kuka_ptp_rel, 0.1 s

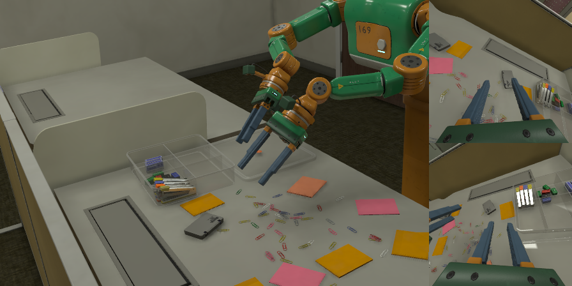R joints 74 14 -87 79 -150 56 96, 556 14 137, 75 22 -63, -7 -91 -41, 30. L joints 68 27 -70 59 37 -45 -107, 630 186 136, 78 0 -63, 33 -85 41, 50. Torso joints 755. Camera 1131 1105 668, -38 -84 -40, -89 45 -10

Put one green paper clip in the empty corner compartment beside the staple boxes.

R: PTP_REL {A1 -0.25, A2 -1.09, A3 0.26, A4 -1.23, A5 -0.70, A6 0.15, A7 1.04}
R: GRIP(31.2)
L: PTP_REL {A1 0.07, A2 -0.12, A3 0.01, A4 -0.35, A5 0.14, A6 0.14, A7 -0.23}
